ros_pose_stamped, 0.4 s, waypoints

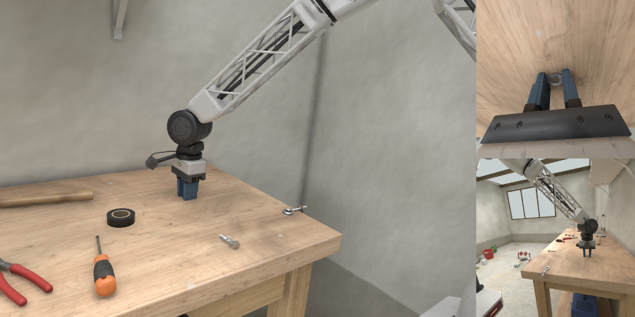R 680 426 892, 0 0 -100, 100 1 0, 22. Camera -131 893 1275, 76 -59 -28, -59 -80 8
pose: {position: {x: 0.6798, y: 0.4259, z: 0.8922}, orientation: {x: 0.705, y: 0.709, z: -0.001, w: 0.001}}
gripper: {position: 0.0221}

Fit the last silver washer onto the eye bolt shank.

pose: {position: {x: 0.6515, y: 0.3941, z: 0.9302}, orientation: {x: 0.701, y: 0.706, z: 0.071, w: -0.072}}
gripper: {position: 0.0001}
